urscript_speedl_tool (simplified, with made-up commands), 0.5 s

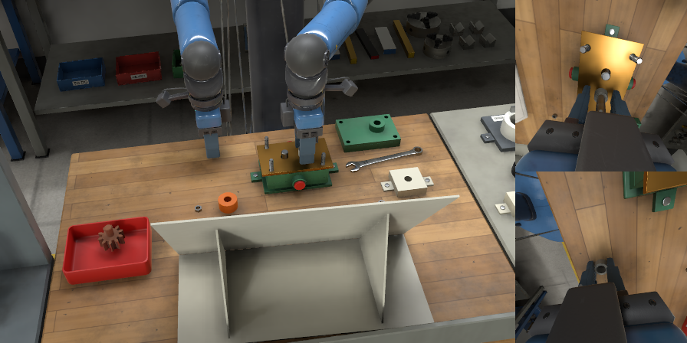R -133 825 926, 0 100 0, 13 0 -99, 23. L 63 773 853, 0 100 0, -13 0 99, 40. Base. Camera 839, -3 70 72, 100 4 0

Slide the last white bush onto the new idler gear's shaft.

right: speedl(in_tool([0.032, 0.019, -0.072, 0.00, 0.00, 0.00]), a=5)
right: rq_move(255)
left: speedl(in_tool([-0.016, 0.003, -0.060, 0.00, 0.00, 0.00]), a=5)
left: rq_move(38)
set_base([0.000, 0.000, 0.000])
